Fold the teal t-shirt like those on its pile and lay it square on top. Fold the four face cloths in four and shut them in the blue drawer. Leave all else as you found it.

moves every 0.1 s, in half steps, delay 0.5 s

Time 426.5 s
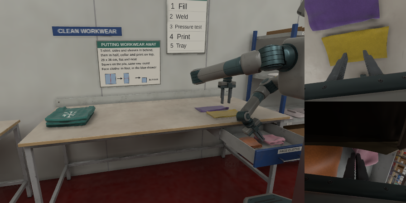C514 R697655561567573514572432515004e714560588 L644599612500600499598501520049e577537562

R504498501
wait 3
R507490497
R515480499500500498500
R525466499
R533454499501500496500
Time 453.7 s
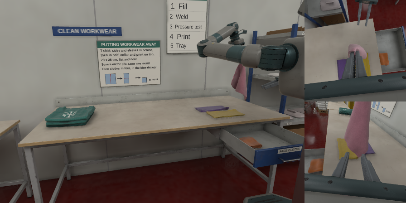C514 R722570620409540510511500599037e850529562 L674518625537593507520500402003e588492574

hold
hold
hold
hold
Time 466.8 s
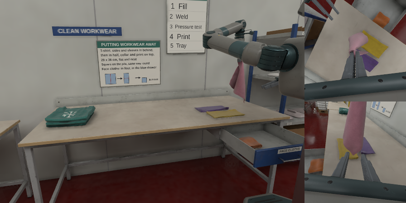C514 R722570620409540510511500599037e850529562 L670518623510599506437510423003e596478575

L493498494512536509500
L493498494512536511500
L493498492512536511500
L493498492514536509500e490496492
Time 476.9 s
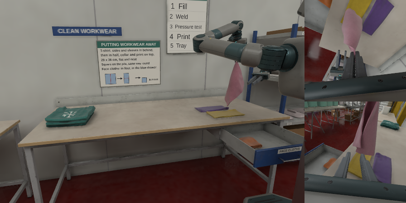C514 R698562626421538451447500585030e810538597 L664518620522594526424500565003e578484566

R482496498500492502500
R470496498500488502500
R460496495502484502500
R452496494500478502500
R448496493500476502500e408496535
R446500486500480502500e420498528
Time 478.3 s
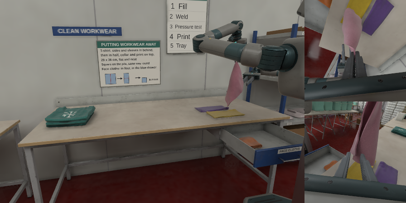C514 R682563622431535437432499573030e790540605 L664518620522594526424500565003e578484566

hold
R500498498
hold
hold
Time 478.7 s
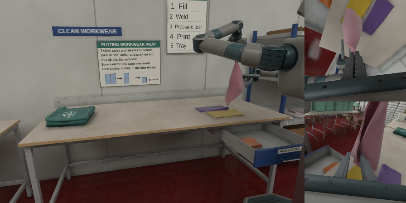C514 R679565618432534436431499573030e789542605 L664518620522594526424500565003e578484566

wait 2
R500498498500500500495
hold
R500498498500500500495
hold
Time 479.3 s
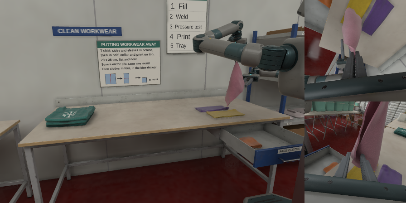C514 R679565618432534435431499572030e789542605 L664518620522594526424500565003e578484566

R501498496500500500495
hold
R501498496500500500495
hold
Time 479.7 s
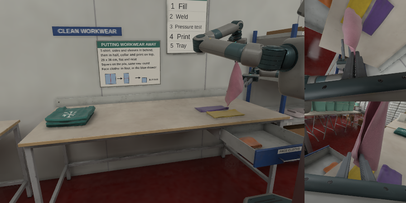C514 R679565618432534435431499572020e789542605 L664518620522594526424500565003e578484566

R500498498500500500497
hold
R498498498500500500497
hold
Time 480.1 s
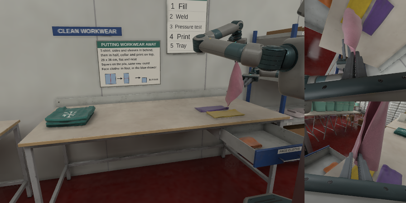C514 R679565618432534435431499572010e789542605 L664518620522594526424500565003e578484566

hold
hold
hold
R500498498500500500505
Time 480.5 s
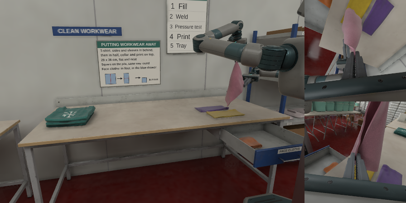C514 R679565618432534435431500572003e789542605 L664518620522594526424500565003e578484566

hold
hold
hold
hold
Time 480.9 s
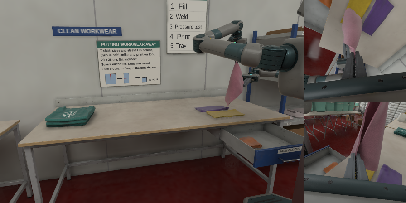C514 R679565618432534435431500572003e789542605 L664518620522594526424500565003e578484566

hold
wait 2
R506498501502502498500 L502498500498496500500
R513496507505504497500 L502498502498490500500
R523494515508508493500 L503500505497482497500
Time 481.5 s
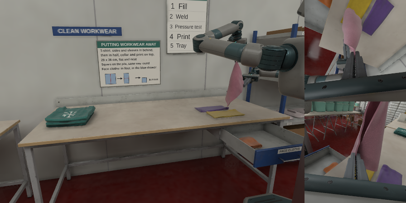C514 R679565618432534435431500572003e789542605 L664518620522594526424500565003e578484566

R532494521510510492500 L505500507495474497500
R539492527514512491500 L506500511493466496500
R545492530517514489500e546462496 L507500514490462498500
R548490533517516487500e546460496 L509502516488458497500
R548488535517516487500e544458495 L506502518488458497500
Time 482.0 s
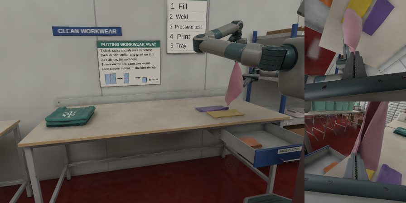C514 R680564619431536437432499573003e791541604 L664518620521594526422501562003e579484566

R546488535517516487500 L506504518491458496500
R544488534517516487500 L506504520491458496500e528486514
R544490534518516485500 L506504520493456496500
R544488534519516486500 L508504520493456496500
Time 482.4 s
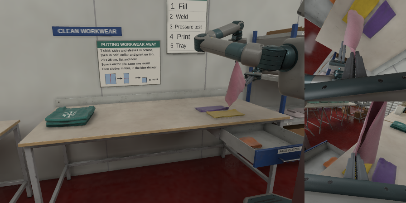C514 R687564624429545445437497578003e799535603 L665518623518595525411505546003e583482568

R544486534519518486500 L508504520495456497500
R542486534521518486500 L506506520497456495500
R539484535521520486500 L506508522499456496500
R540486533521520486500 L506508522499456494500
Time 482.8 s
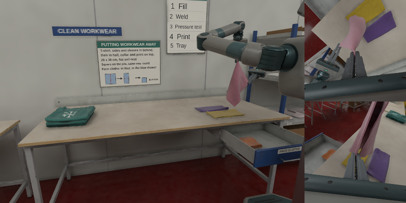C514 R695562630428555457445494583003e807529601 L666519626514596523403509522003e587480571

R540484533519520486500 L505510524499458494500
R540484533519520486500 L507510526499458494500
R537484535521520486500e527464488 L507512526499456496500
R537484535521520486500 L507512526499456496500
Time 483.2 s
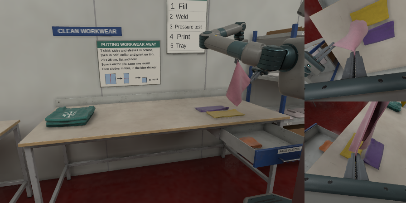C514 R702560636430565471453488587003e814523599 L668520630510597522401511496003e591479573

R536482534521520486500 L507512524499456496500e528498514
R536482532519520486500 L507512526499456494500e528498514
R534482534520518484500 L507514526502456492500
R534484534518518483500 L507516526506458493500
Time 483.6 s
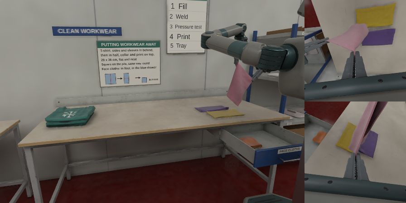C514 R709558642433573487462482591003e820518596 L669523635508597524405515471003e595479575

R531484535518516481500 L507518526508458493500
R531482535518516481500 L507518526510458492500
R532482533517516479500 L509518526510458492500
R532480533517516479500 L511520527508458492500
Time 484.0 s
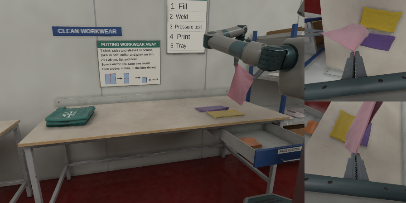C514 R716555648439579503471473592003e824512593 L671525640504597524417517447003e599478577

R529482535516516481500 L510520529508458492500
R527482537518516481500 L510522531508458492500
R525484536516516481500 L510522531510458492500
R523484536516516481500 L510524531510458492500e528514514
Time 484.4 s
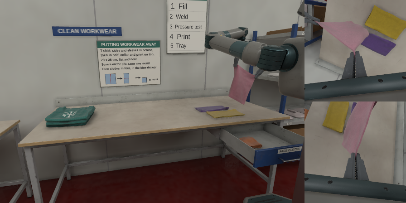C514 R722553655448584517476467591003e825508593 L672528645502596529433522429003e602480578

R523486536514514481500 L508524530512458490500e526514514
R523486538514512483500 L507526532513460488500e524516513
R521486537512510482500 L509526533515460487500
R518488539512508484500 L509526535515460487500
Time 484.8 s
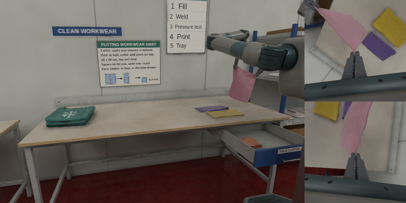C514 R727551661460587530481461590003e823504594 L674532650499594533454528416003e606482581

R516488538510508484500 L508528537517460487500
R514490538510508484500 L508528539517462487500
R513490536509508486500 L509528535517464489500
R511490533509506488500e472484514 L505526532514468491500
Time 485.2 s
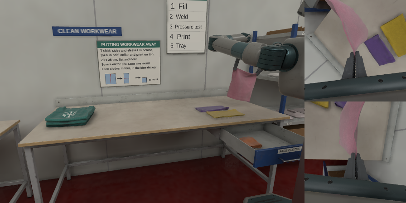C514 R731548667472588539483455588003e820501596 L676537656495592538477536410003e610484583

R507492526508506490500 L505520526512476492500
R504492519506504491500 L502514517508482493500
L500506508505490495500
hold
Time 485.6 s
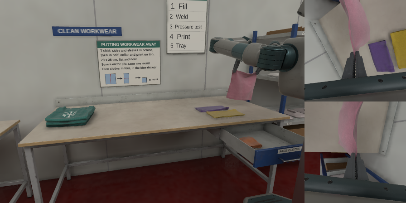C514 R734547674483588545483452586003e816499598 L678542663492589545501545411003e613488585

hold
hold
hold
hold
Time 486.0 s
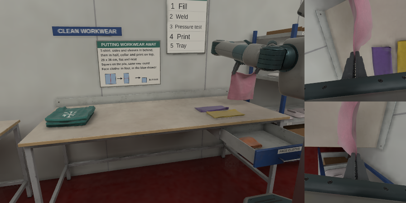C514 R736546679489587549482450585003e814496600 L679546667490587549516550415003e616491586

hold
hold
hold
hold
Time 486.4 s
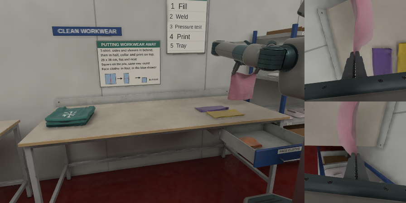C514 R736546679490587549482450585003e813496600 L679546668490586549517550415003e616491586

hold
hold
hold
hold
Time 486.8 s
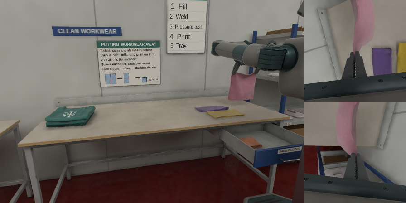C514 R736546680490587549482450585003e813496600 L679546668490586549517550415003e616491586

hold
hold
hold
hold
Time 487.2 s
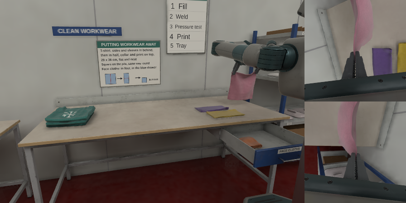C514 R736546680490587549482450585003e813496600 L679546668490586549517550415003e616491586

hold
hold
hold
hold
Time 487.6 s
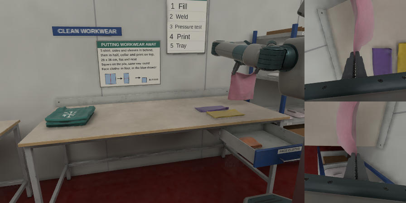C514 R736546680490587549482450585003e813496600 L679546668490586549517550415003e616491586

hold
hold
hold
hold
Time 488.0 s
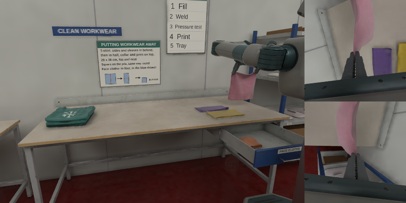C514 R736546680490587549482450585003e813496600 L679546668490586549517550415003e616491586

hold
R498506498502500500500 L497508497
R500516498504500501500 L495520497502498500500
R500534498506500501500 L493536496504498501500
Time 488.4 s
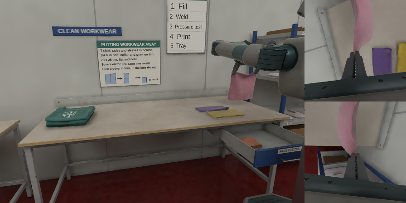C514 R736546680490587549482450585003e813496600 L679546668490586549517550415003e616491586

R502548498506500501500 L493548496508498502500
R503558497508500502500 L493558492508500502500e491534502
R506564491510500502500 L496566489510500500500e489538502
R505566477510500502500 L501566476510500500500e484540499
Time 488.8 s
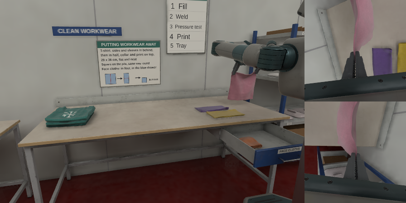C514 R736547680490586549482449584003e814497599 L679547668490586549517550415003e616492586

R506566462510500502500 L506566462510500500500e486540499
R508562453510500502500 L508564453508500502500
R509562449508500502500 L509562449508500502500
R509560449508500502500 L509560449506500501500
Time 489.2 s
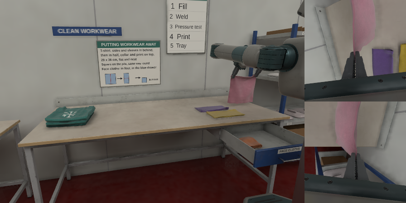C514 R737557680489584553483446582003e816502598 L678557667488584553517554418003e613497586

R510558447506500501500 L510558447506500501500
R510556445506500501500 L510558445504500501500
R510554443506500501500 L510556443504500501500
R510554443506500501500 L511554441504500501500
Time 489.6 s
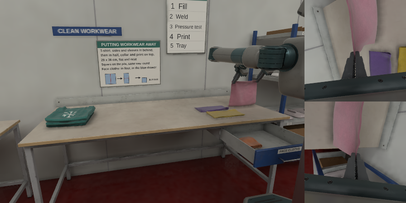C514 R738568673488581558484441579003e822509595 L679568661488581558517559421003e611503586

R511554441506500501500 L511554441506500501500
R511554441 L511554441506500501500
R511554441504500501500 L510556443506500501500e510538500
R510554443504500501500 L512556443
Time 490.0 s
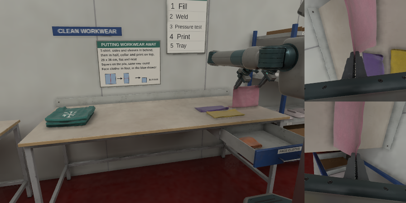C514 R740578664488579561484438577003e827515591 L681578652487579560517561423003e610510585

R510556443506500501500e517534479 L512554443504500501500
R512556443e514530481 L512554443504500501500
R510556443504500501500 L511556441503500503500
R511554441504500501500 L510556443504500501500
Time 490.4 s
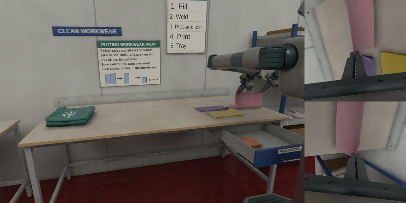C514 R742587655487577563485436575003e830521587 L683588642487577563516564425003e610517585

R511554441504500501500 L511554441504500501500
R511552439504500501500 L511552441504500501500
R511552441504500501500 L511552439506500501500
R511550439504500501500 L511552439
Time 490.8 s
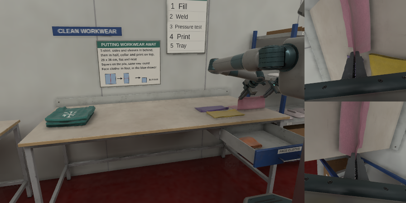C514 R744597645487575565485434574003e833527583 L685597633487575564516566426003e612524585

R511548439 L512550437504500501500
R511544441 L510544443e524542493
R511538447504500501500 L511538447502500500500e524536495
R509528457 L509528457
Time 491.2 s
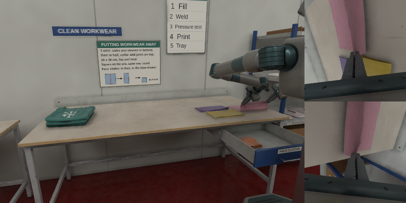C514 R746607636486574566486432572003e836533579 L687607623486574566515568428003e615533584

R505520466 L505522466
R502510480 L502510480
hold
hold
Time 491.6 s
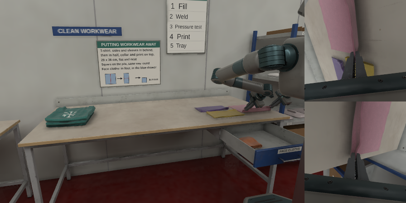C514 R748615626486572567486431571003e837539575 L689615614486572568515569429003e619541582

hold
hold
L498498498502500500500
hold
